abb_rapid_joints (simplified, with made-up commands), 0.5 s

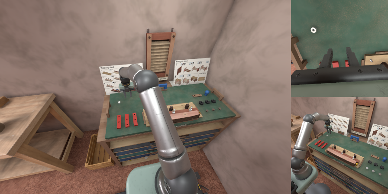R joints -14 45 2 71 -2 64 17, 651 167 146, -1 0 -100, -1 -100 0, 36. Torso joints 572. Base. Camera 14 135 718, 71 -14 -69, -19 -98 0
MoveAbsJ [-13.9,45.0,2.4,71.3,-2.0,64.2,16.9], v10, fine, tool0;
g_MoveTo 35.8;
Set_torso [572.3];
Set_base [0.0,0.0,0.0];

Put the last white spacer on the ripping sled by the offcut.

MoveAbsJ [-20.8,63.4,2.4,41.8,-2.2,75.0,22.8], v300, fine, tool0;
Set_base [0.0,-0.1,0.0];
